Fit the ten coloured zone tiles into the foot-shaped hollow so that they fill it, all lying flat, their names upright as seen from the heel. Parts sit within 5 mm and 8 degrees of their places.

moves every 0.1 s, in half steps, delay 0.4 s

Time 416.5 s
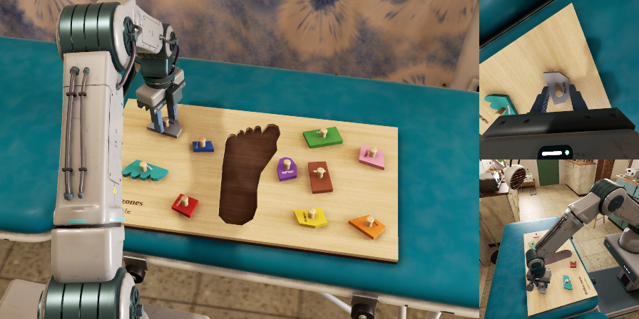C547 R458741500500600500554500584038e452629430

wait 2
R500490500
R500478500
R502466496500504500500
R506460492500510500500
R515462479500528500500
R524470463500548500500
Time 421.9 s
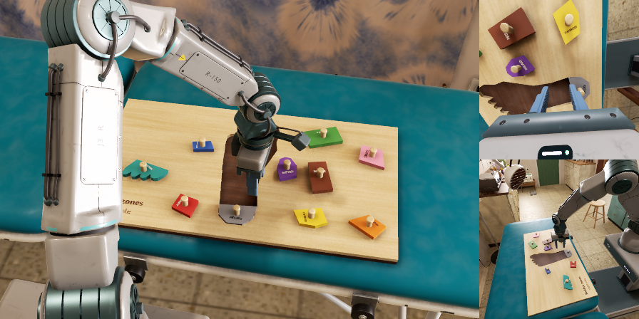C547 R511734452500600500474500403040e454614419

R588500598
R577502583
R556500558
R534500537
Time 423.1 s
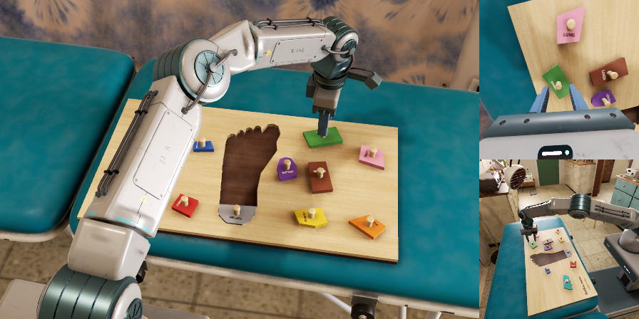C547 R547734491500600500474500403040e484650435

R500518500
R500510500
hold
hold
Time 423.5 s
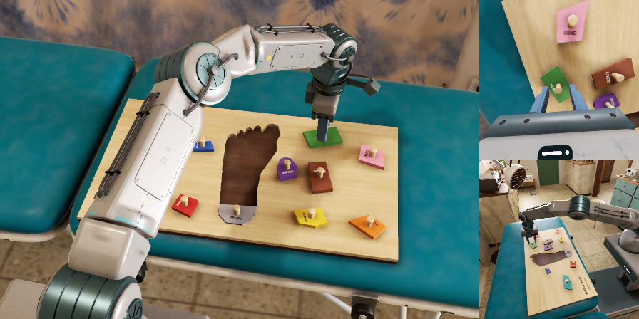C547 R546739491500600500474500403040e484652435

R500500500500500500460
hold
hold
hold
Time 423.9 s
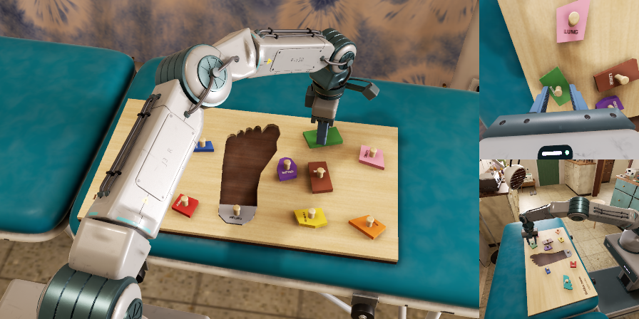C547 R547741491500600500474500403040e485653436

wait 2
R500490500
R500478498
R498464498500496500500
R494458494500488500500e486474495
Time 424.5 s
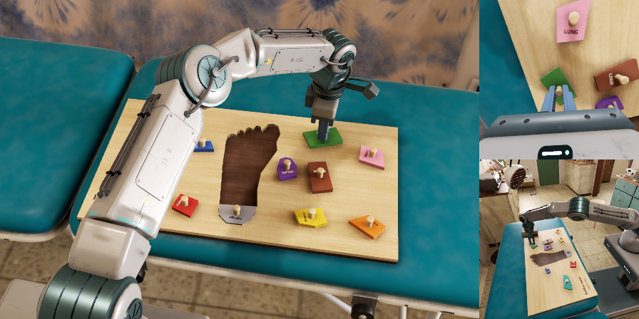C547 R547741491500600500474500403013e485653436

R483460485500472500500
R471470475500452500500
R457482464500428500500
R448492456498410500500
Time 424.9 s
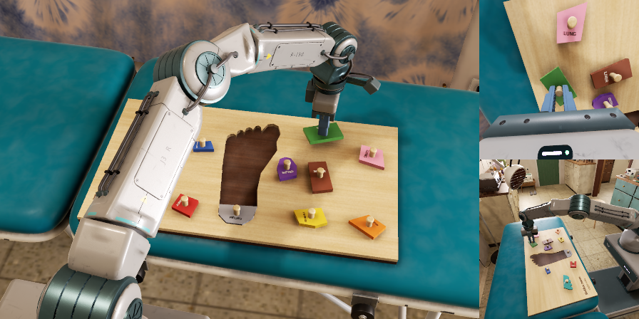C547 R546736491500600500476500403013e484651435

R442498452498402500500
R440500449498398500500
R442500448498398500500e478436463
R442498448500398500500e482440461
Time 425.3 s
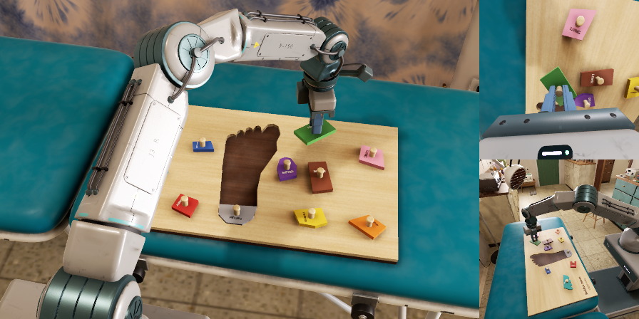C547 R541731486500600501509501400013e478640432

R440500449500396500500
R440500449498396500500
R442500450498396500500
R442498450498398500500
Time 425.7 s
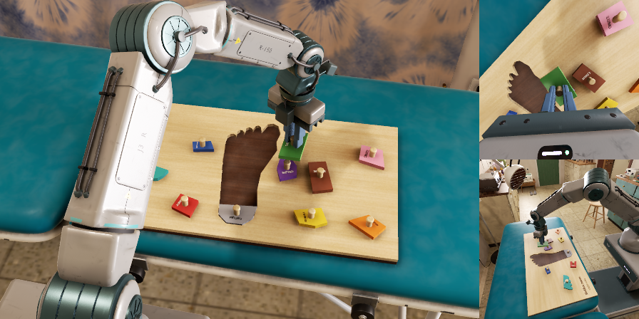C547 R527731474500600500579500438013e473626425

R442498448500398500500
R442500450500400502500
R448510454498408502500
R454520460498420500500
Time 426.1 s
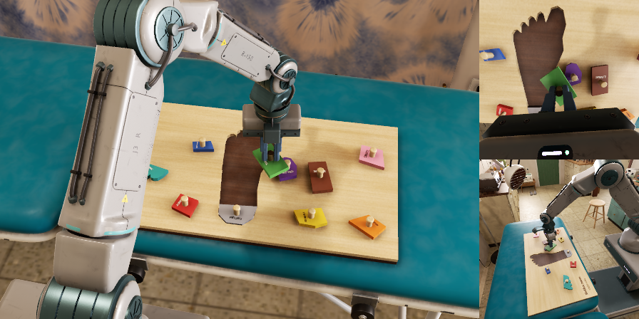C547 R515731463500600500600500509013e471614416

R467528473500442500500
R481532483500464500500
R492530492500484500500
R496522496
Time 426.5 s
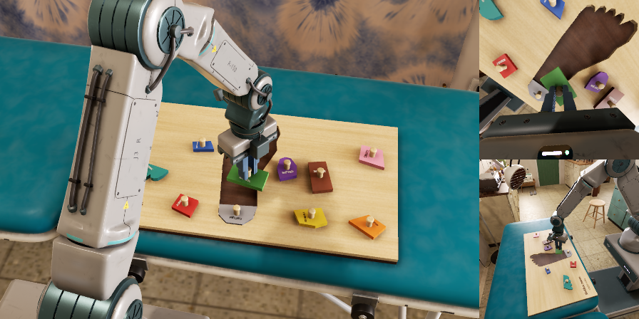C547 R504732453500600500571500570013e473606406

R498510500
R500504502
hold
hold
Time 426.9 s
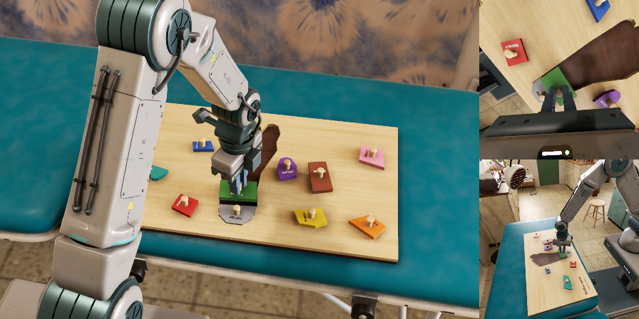C547 R500738450500600500553500585013e475606406

hold
R500504500
R500510500
R500514500
R500516500
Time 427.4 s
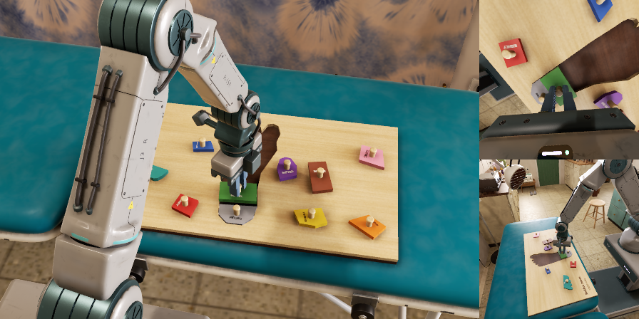C547 R500739450500600500553500585013e475607407

R500514498
R500510500
hold
hold
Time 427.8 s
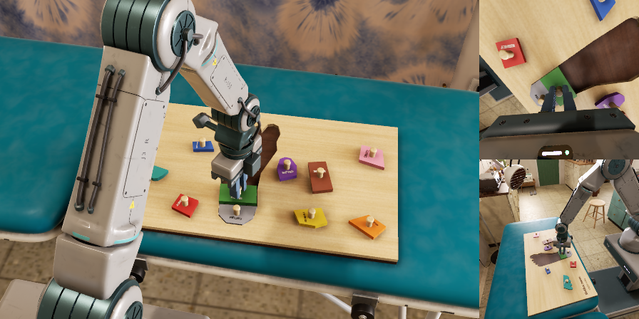C547 R500741450500600500553500585013e476608408

hold
R500498500500500500513
R500496500
R500492500
R502484498e488492496
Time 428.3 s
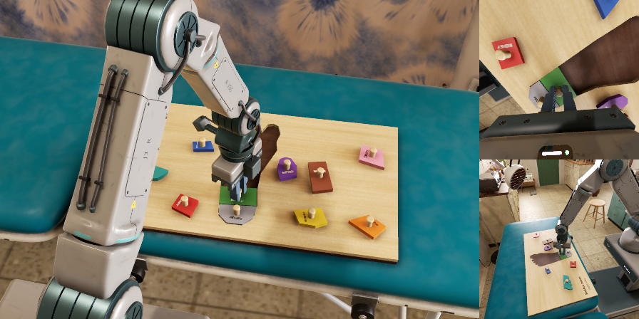C547 R500743450500600500553500585013e476610409

R506474500e486486489
R512466504500498500514e493484484
R534468509500496500500
R555474514500496500500
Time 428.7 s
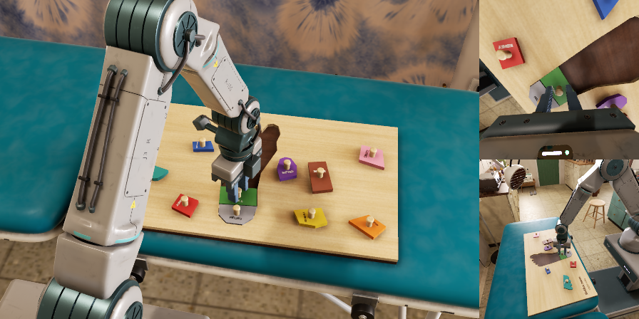C547 R500742450500600500553500585026e476609409

R581484521500494500500
R601494526500492500500
R611500529500492500500
R611502531500492500500
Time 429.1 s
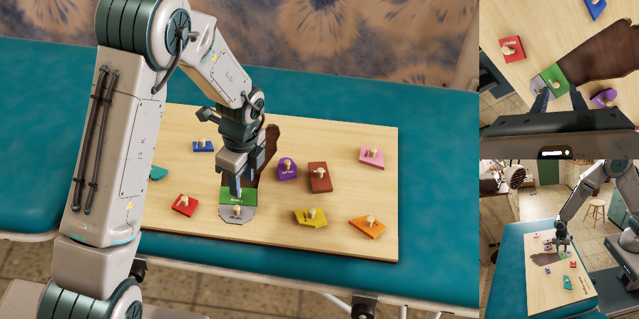C547 R503736451500600500552500586040e475607406

R601500528500492500500
R587500524502492500500
R561500517
R538500510
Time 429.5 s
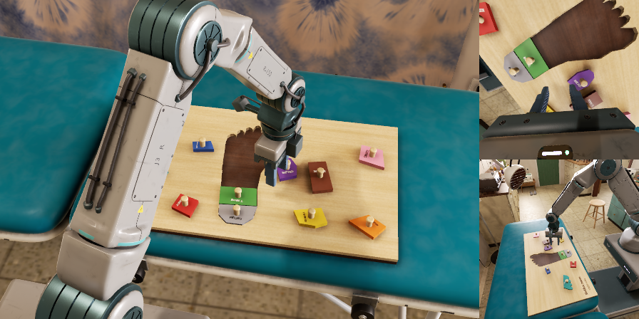C547 R523734456500600500547500588040e485612408

R518500505
hold
hold
hold
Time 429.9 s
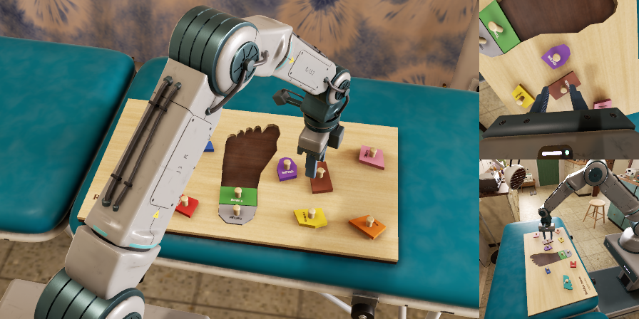C547 R541734461499600500543500590040e496619410

hold
R500512500500498500500
R500524500
R500530500
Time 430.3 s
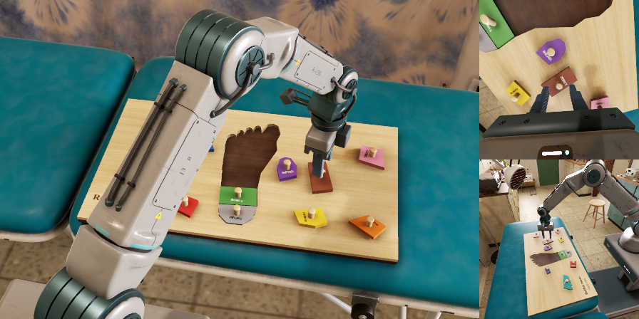C547 R543734462500600501543500590040e497621410

R500526502
R500518502
R500512500
hold
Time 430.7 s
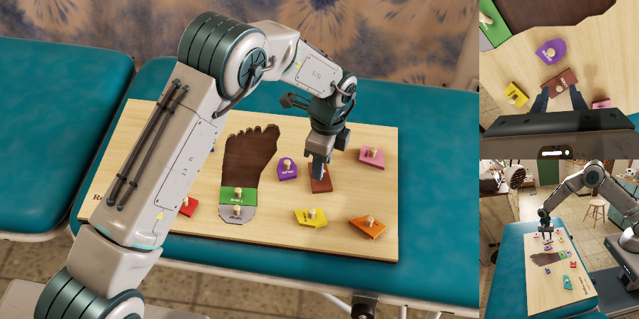C547 R543737462500600500542500591040e498622410

hold
R498500500500500500460
hold
hold
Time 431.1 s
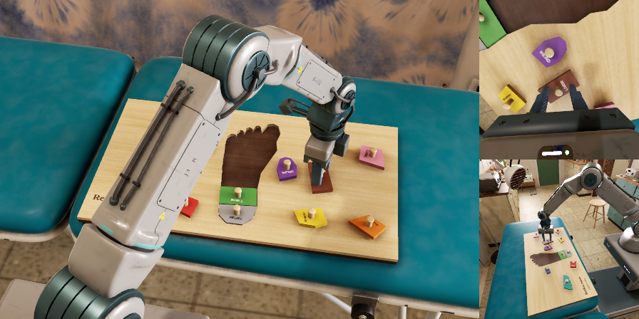C547 R543741462500600501542500591040e499624412

hold
hold
hold
R500490500
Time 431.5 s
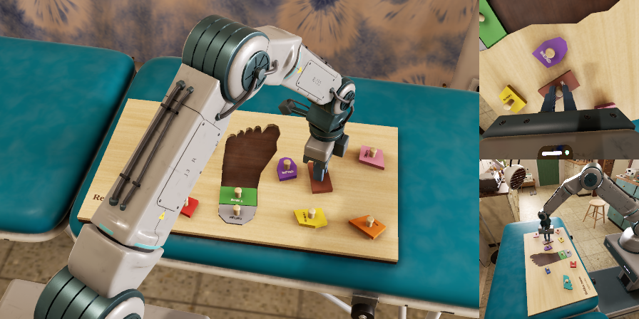C547 R543741462500600500542500591013e499624412

R500478500
R498466500500504500500
R496460502500510500500
R486462503500528500500e468480501
R476470501498550500500
R462484502498574500500
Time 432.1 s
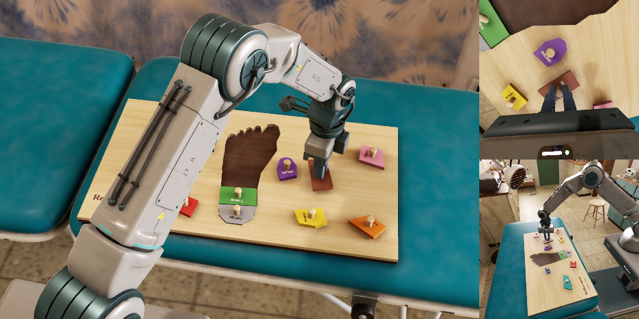C547 R543738462500600501542500591013e499623411

R454494504500590500500
R450498506500600500500
R450498506500604500500
R448500504500604500500
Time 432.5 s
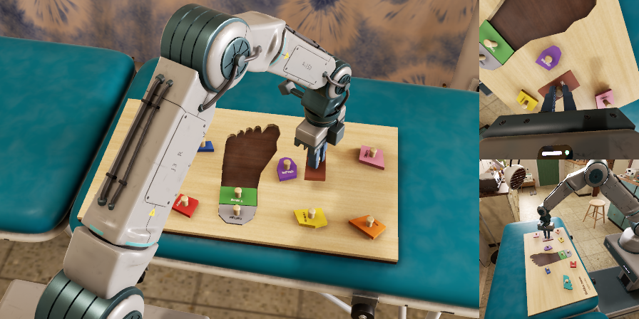C547 R539731462500600500565500576013e493619411

R448500504500604500500
R448500506500606500500e435500523
R448500506500606502500e433504523
R448502506500604502500e435506519
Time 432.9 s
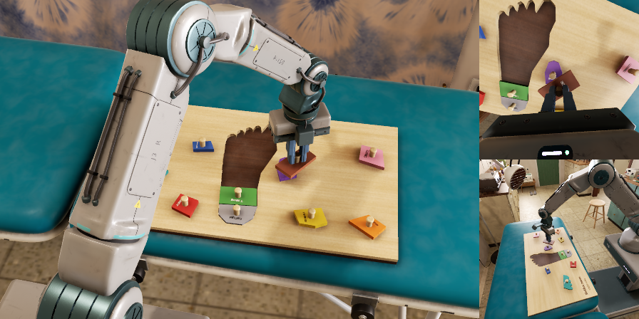C547 R529731463500600500599500514013e482616414

R450500504498604500500e437506513
R450500506498606500500e437506511
R448500506500606500500e435508511
R448500504500604500500e433510511
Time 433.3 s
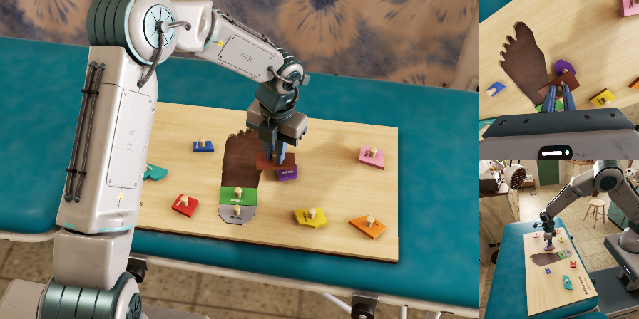C547 R517731464500600500581500442013e468616419

R450502504500602500500
R454510506500594500500
R460520504500582500500
R472528503500560500500
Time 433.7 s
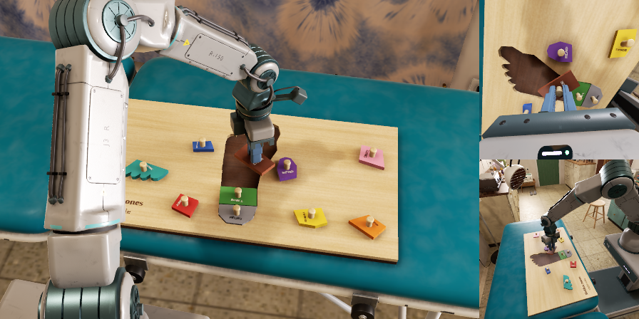C547 R507731465500600500518500402013e455618421

R484532501500538500500
R492530500500518500500
R496522500
R500512500
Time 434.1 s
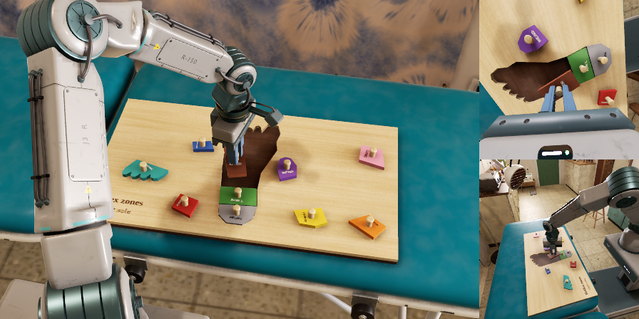C547 R497733466500600500456500410013e443621424

hold
hold
hold
hold
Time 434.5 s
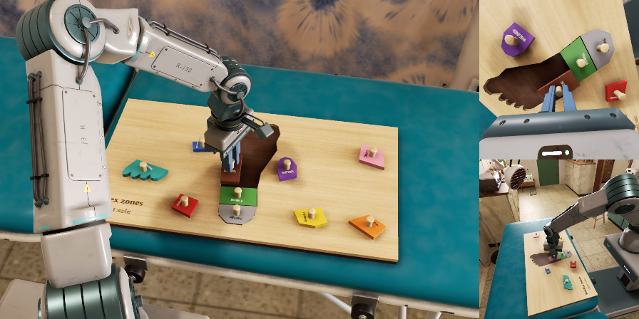C547 R496739466500600500446500416013e441625426

R500504498
R500508498
R500514500
R500516500
R500514500
R500510498
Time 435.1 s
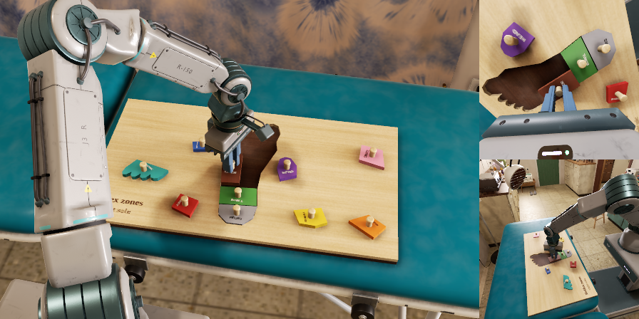C547 R496740466500600500446500416013e441625426

hold
hold
hold
R500498500500500500513
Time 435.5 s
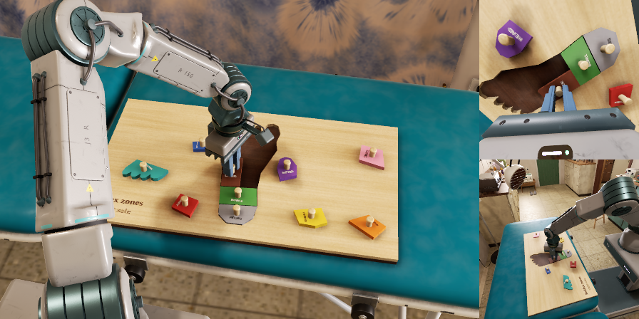C547 R496743466500600500446500416013e442626428

R500496500
R500490502
R498484500
R496474496500496500500
R490466490500490500514e487476479
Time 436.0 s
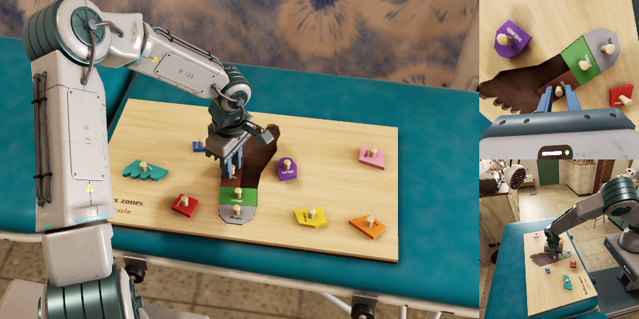C547 R496743466500600500446500416026e442627428

R475466477500476500500e483464469
R458474458500458500500e482452457
R440484439500438500500e486442445
R429494427500426500500e489440437
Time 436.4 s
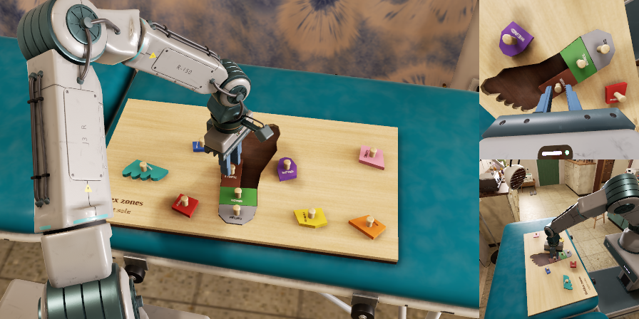C547 R496740466500600500447500415026e441625426

R427500427500426500500
R435500435500434500500
R454500456498452500500
R471500473498470500500
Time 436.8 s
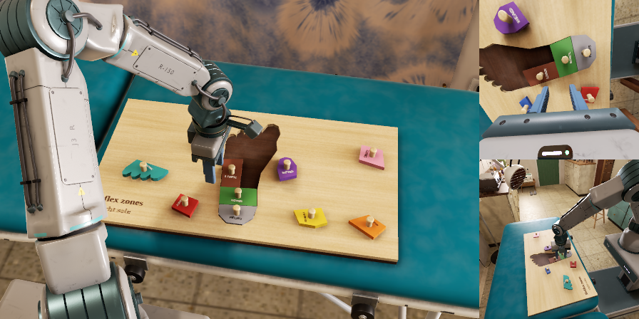C547 R486734456500600500480500402040e438615418

R487500487
R496500496500496500500
hold
R500500500
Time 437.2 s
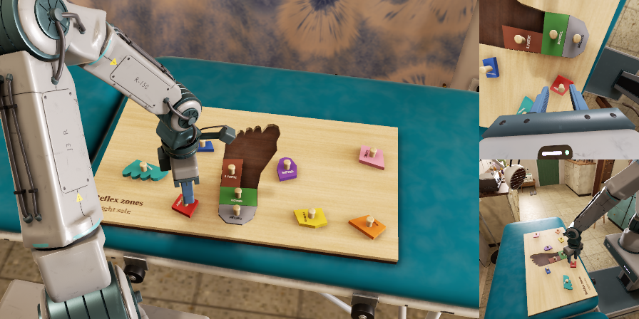C547 R474734444500600500521500402040e438605406

R500502500
R502512500
R502522500
R502528500
R500528500
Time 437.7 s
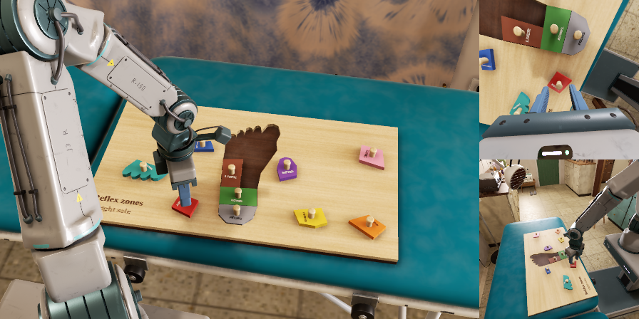C547 R473734443500600500525500403040e437604405

R500520502
R500510500
hold
hold
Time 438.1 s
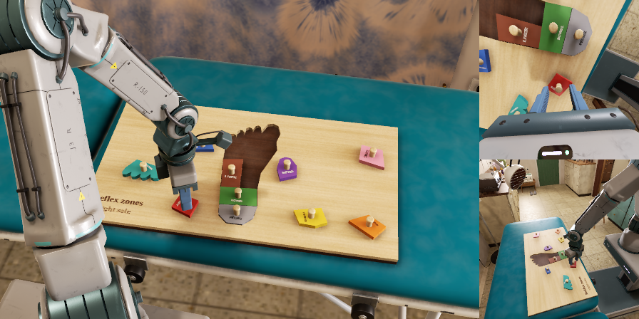C547 R473738443500600500525500403040e439606408

R500500500500498500460
hold
hold
hold
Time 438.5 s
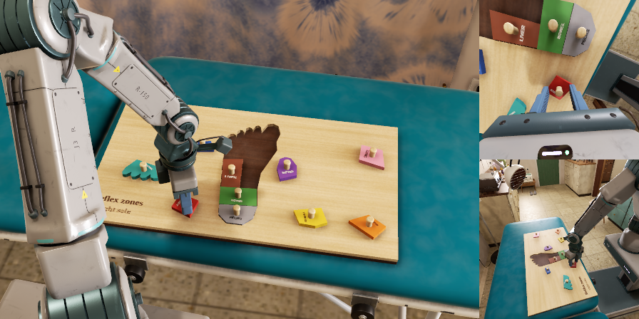C547 R473741443500600500525500403040e439608410

hold
hold
R500490500
R502478500
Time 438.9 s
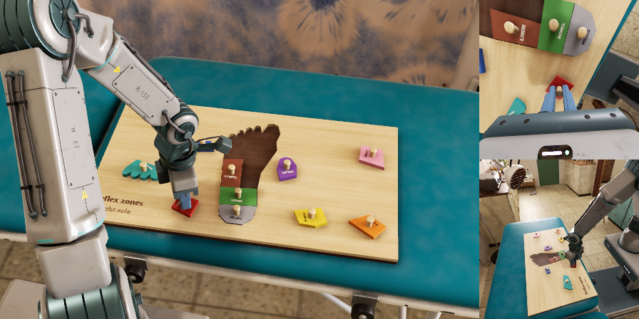C547 R473741443500600500526500403013e440608410

R502466500500498500500
R506460502500492500500
R516462509500474500500
R525470515500454500500
R539484522500434500500
R549494526498418500500
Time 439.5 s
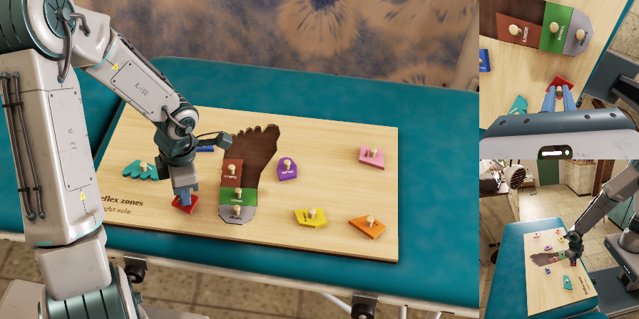C547 R473737443500600500526500404013e439606407

R555500530498410500500e551508520
R557500530500408500500e553510518
R557500528500406500500e557510514
R557500528502404500500e560510511
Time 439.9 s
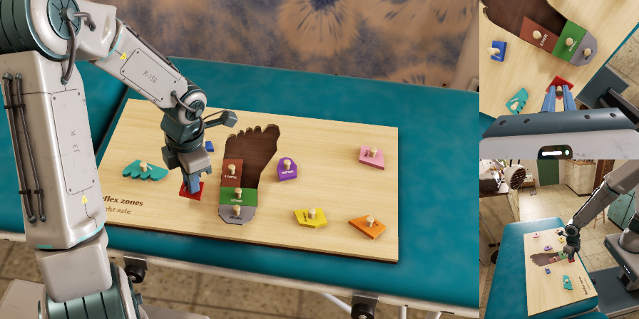C547 R478731446500600501554500416013e443603404

R555500530502404500500
R555500530500408500500
R551508526500416500500
R543520524500426500500
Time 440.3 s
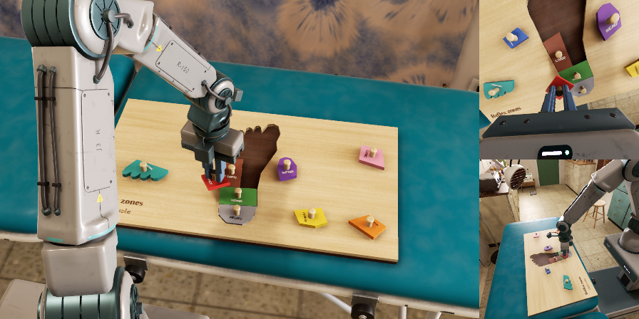C547 R490731452500600500595500468013e455605408

R531530517502446498500
R518532511502468498500
R508528502500486500500
R504520500
